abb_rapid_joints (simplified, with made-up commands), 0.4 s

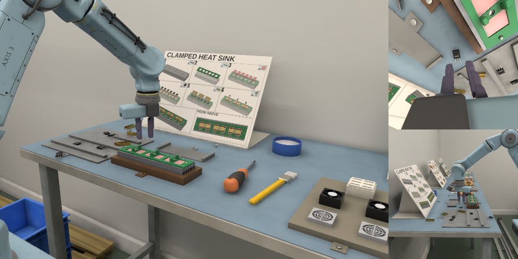R joints -8 26 -16 103 -8 61 89, 542 -35 52, 0 0 -100, -88 47 0, 22. Torso joints 356. Base. Camera -156 -639 335, 81 52 -28, 54 -84 2
MoveAbsJ [-7.7,25.6,-15.9,103.3,-7.9,61.2,89.3], v10, fine, tool0;
g_MoveTo 22.2;
Set_torso [356.2];
Set_base [0.0,0.0,0.0];

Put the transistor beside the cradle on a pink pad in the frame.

MoveAbsJ [-7.6,26.6,-15.7,104.4,-6.7,58.8,89.7], v40, fine, tool0;
Set_base [0.0,-0.1,0.0];
